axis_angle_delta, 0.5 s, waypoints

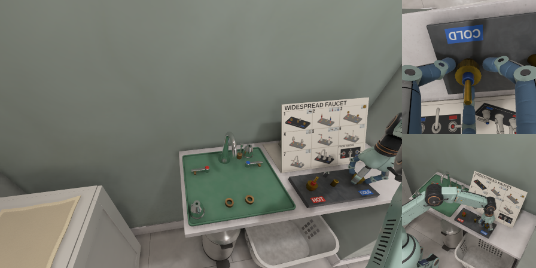R 361 -491 50, 0 0 -100, 60 80 0, 43, tips 0 -30 146, 26 15 146, -25 15 146. Base. Camera 59 196 604, 77 -12 -63, -16 -99 0

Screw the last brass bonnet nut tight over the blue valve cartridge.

position: 0.0 0.0 0.0; rotation: -0.01 0.02 1.00 0.8; gripper: 3.5; thumb: 0.0 0.4 0.0; index: -0.4 -0.2 0.0; middle: 0.3 -0.2 0.0
